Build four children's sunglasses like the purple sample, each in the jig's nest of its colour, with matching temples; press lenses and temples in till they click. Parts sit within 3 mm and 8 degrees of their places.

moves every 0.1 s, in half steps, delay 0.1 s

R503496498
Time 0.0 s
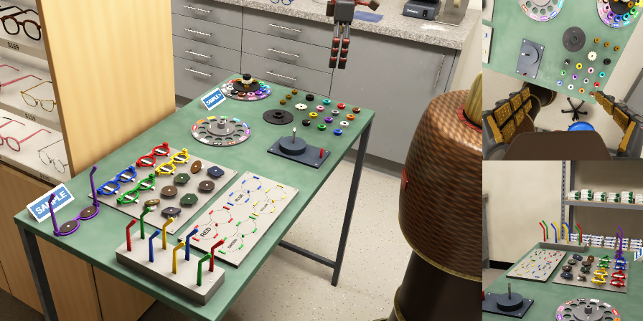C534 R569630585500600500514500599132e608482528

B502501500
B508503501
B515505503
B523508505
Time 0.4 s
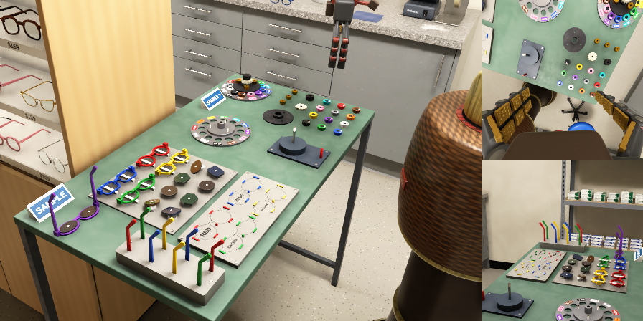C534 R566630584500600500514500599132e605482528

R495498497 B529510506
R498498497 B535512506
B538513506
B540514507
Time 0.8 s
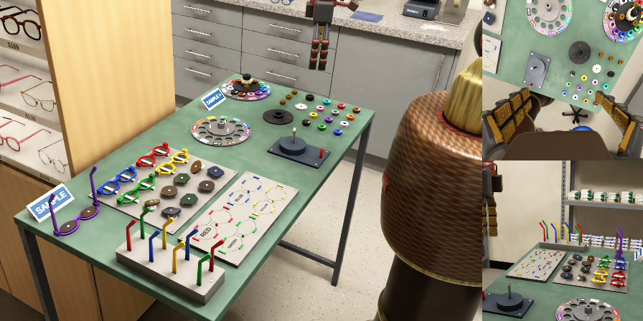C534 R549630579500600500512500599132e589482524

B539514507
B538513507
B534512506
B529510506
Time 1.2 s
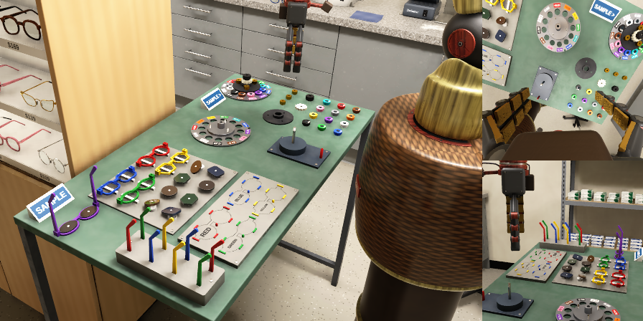C534 R531630574500600500510500599132e573482519

B523508504
B516505503
hold
hold
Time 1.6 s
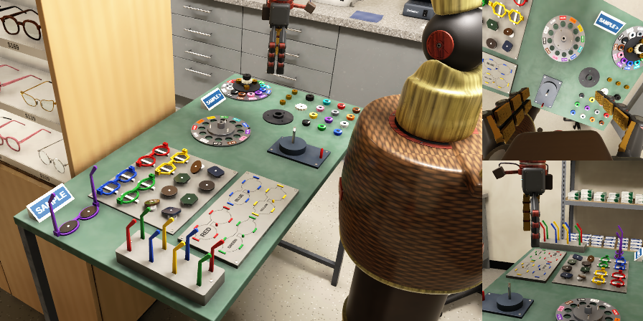C534 R523630571500600500510500600132e566482517

hold
R486496486500492500460
R462498471500484500460
R437500456500476500460
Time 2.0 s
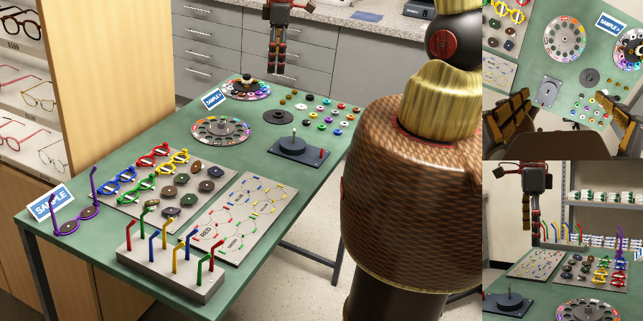C534 R521630570500600500504500600132e564482516

R422502447500472500500
R413504439500468500460
R412504434498468501460
R411508433500468503460
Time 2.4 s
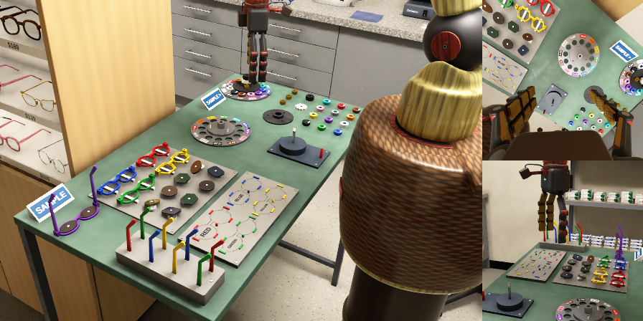C534 R503632558501600500483500598106e555484512

R409512434500468503460
R409520434500468503460
R408524435498468501460
R411532436498468501467
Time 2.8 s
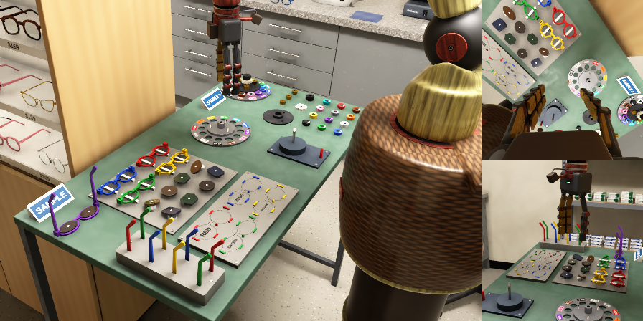C534 R483636545501600500461500592069e543489507

R412538437500468503500
R417550441500468503500
R422558444500470503500
R431572448498470501500
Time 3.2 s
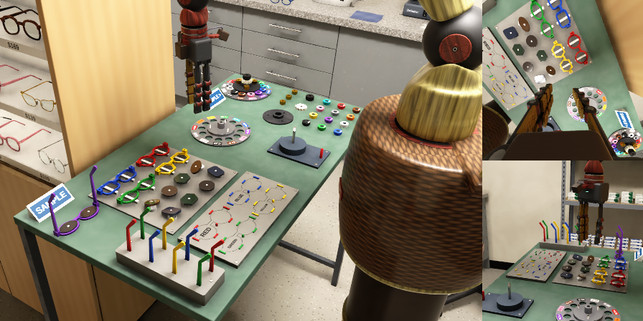C534 R465646533501600500441501581045e529499503

R438582455500468503500
R453594463500468503500
R466598473500468503500
R482588487500468503500
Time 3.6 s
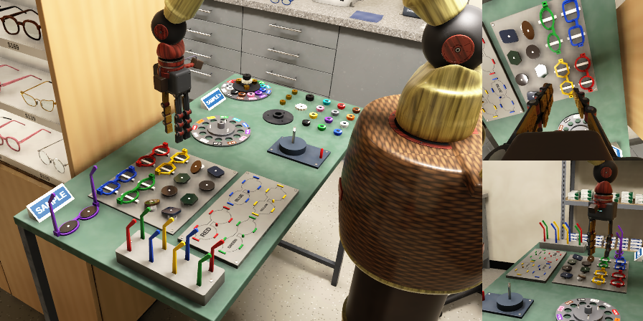C534 R454666525501600500424501565045e516514502

R491568495500470503500
R500542500500476503500
R503524500500484503500
R503510500
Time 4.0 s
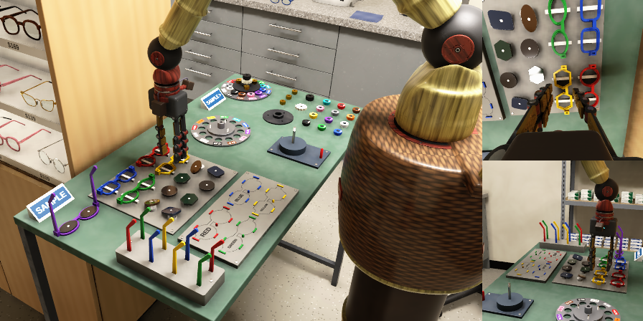C534 R453677524501600500414501551045e511522503

hold
R500496500500500500500
R502496499
hold
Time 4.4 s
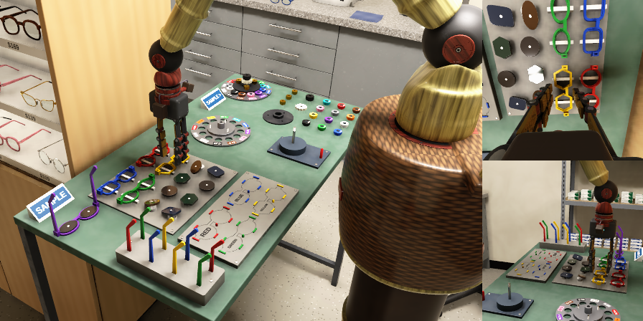C534 R453677524501600500414501550045e511523503

hold
hold
R502494499
R502492499
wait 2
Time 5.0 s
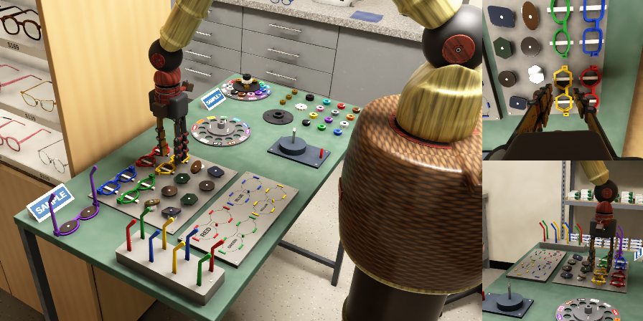C534 R453677524500600500414501550045e511523503

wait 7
R504510499
R506524501
R504526502
R500516500501500502483
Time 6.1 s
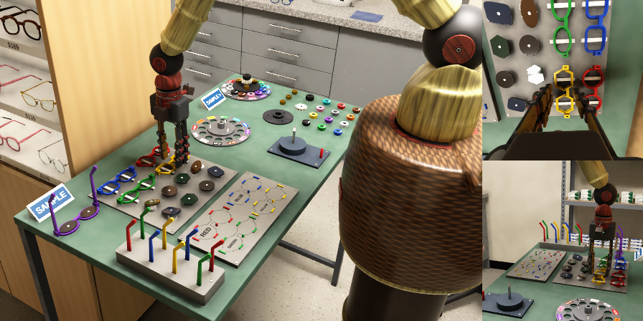C534 R453681524501600500414501550045e510526503

R502508499
R503504498
hold
hold
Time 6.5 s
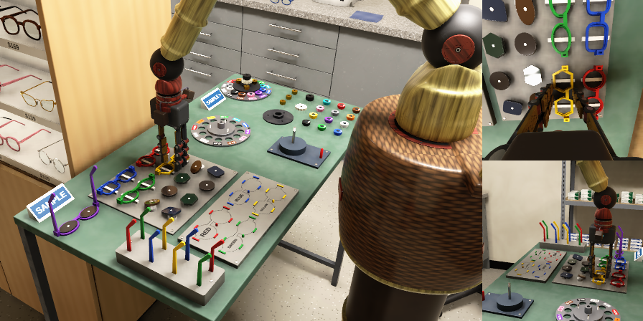C534 R453683524500600500414500550037e509527503

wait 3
R503498498500500500494
hold
hold
R504480499
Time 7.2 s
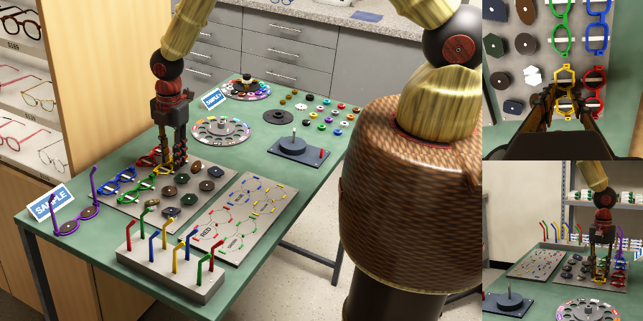C534 R453683524500600500414500550033e509527503

R512464496
R538460480
R570476460
R591488448
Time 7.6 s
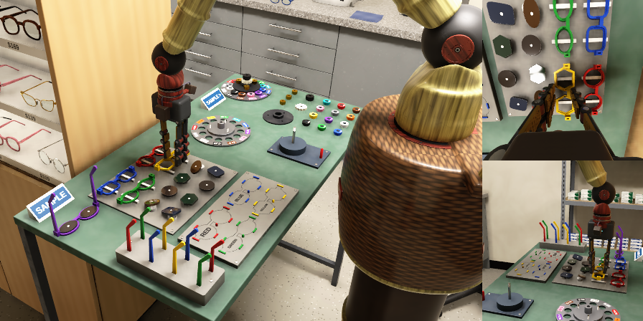C534 R458677521500600500414500550033e514519501

R597494446
R599496444
R600498443
R600498443
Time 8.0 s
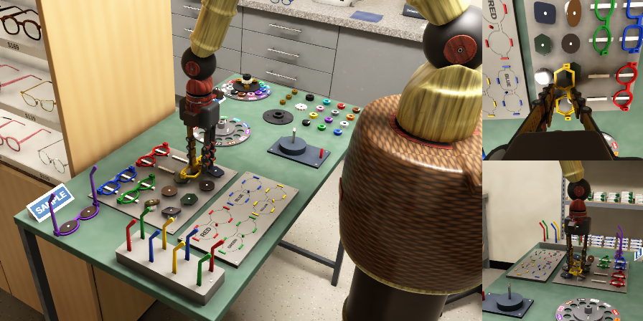C534 R478676510499600501414499550033e520511496

R600498443
R599496444
R602498445
R602498445
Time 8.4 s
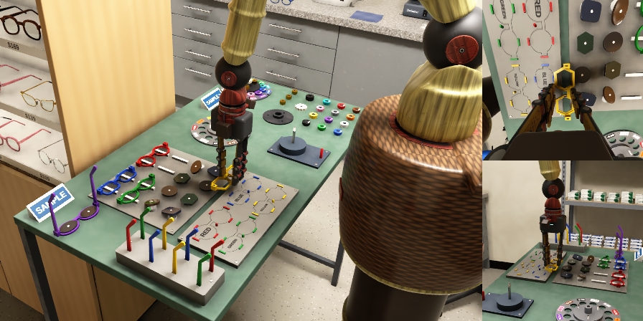C534 R498676498500600501414499550033e525506490

R599498447
R582500455
R561504467
R536510481
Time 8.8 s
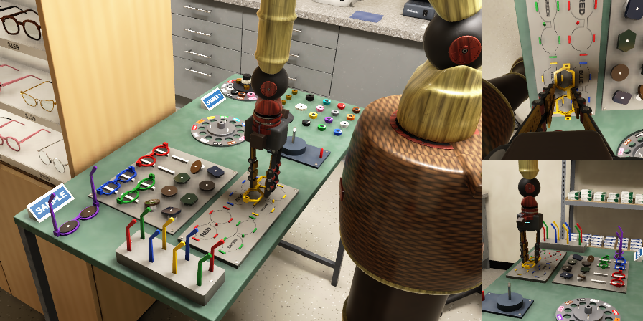C534 R516677488500600500414500550033e529504485

R519512492
hold
hold
hold
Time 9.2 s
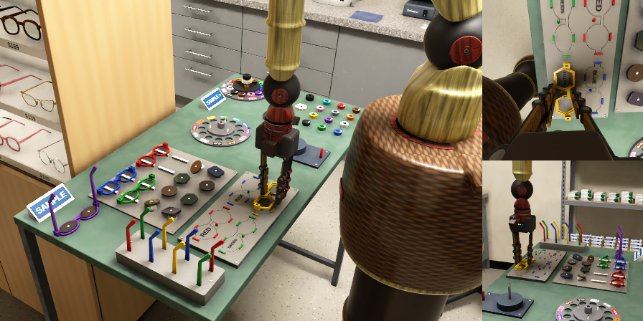C534 R520679486500600500414500550033e528506484

Re528508490
R503498500
Re528506493
hold
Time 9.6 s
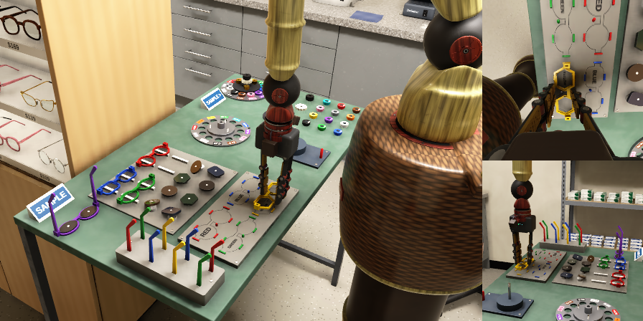C534 R520679486500600500414500550033e528506484

hold
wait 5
R502498503
hold
hold
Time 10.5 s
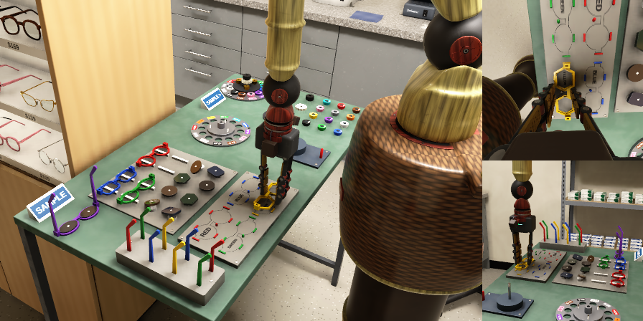C534 R520679486500600500414500550033e528506484

hold
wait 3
R501506504
R502514506
R501514504
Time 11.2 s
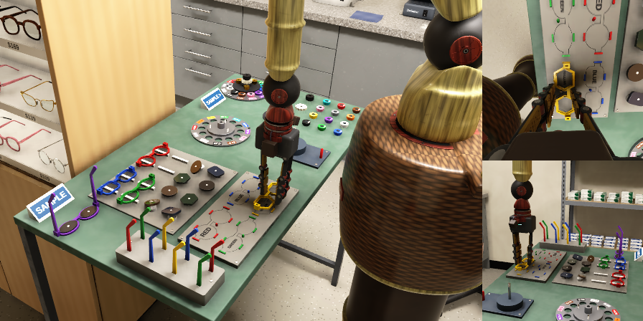C534 R520680487500600500414500551033e527508485

R501508502
R503504500
R504504499
R503504500
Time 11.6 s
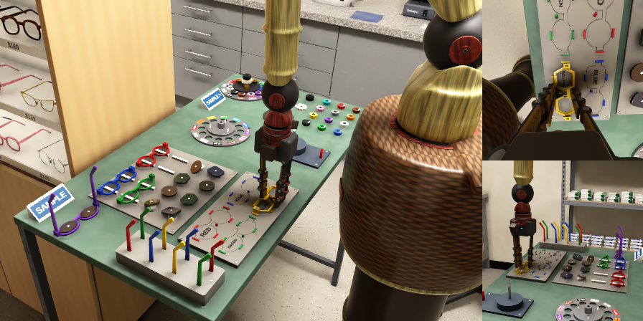C534 R519682487500600501414500550033e526509485

R503506500
hold
R503506500
hold
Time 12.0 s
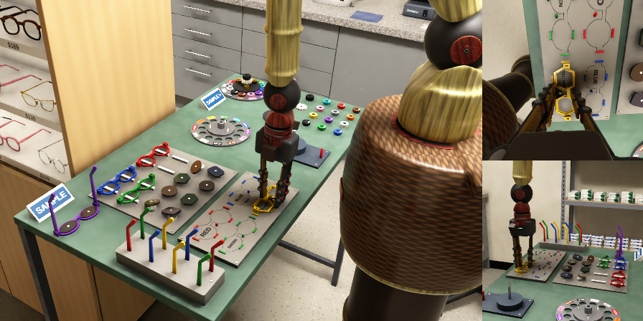C534 R520683487499600501414499551033e525509485

hold
R503502500
R504498499
hold
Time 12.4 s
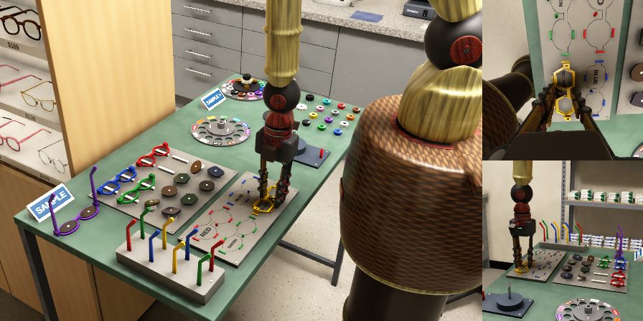C534 R519683487500600501414499551033e525509485

R504500499
R504502499
R504504499
hold
